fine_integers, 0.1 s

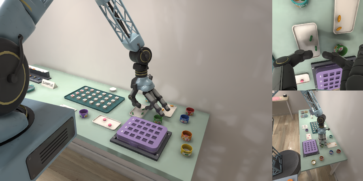R 670 -174 42, -4 -14 -99, -31 -94 14, 26, tips 0 -26 158, 30 124 157, 0 24 160, -30 125 157. Camera -148 -350 552, 87 23 -44, 29 -96 6
66963,-17427,4198,29635,-4704,-223,2585,0,-2554,15795,3034,12433,15722,0,2362,16047,-3034,12496,15654

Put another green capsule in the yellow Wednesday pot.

66985,-17390,3832,29654,-4666,-212,2364,0,-2344,15797,3034,12447,15708,0,2112,16047,-3034,12508,15641
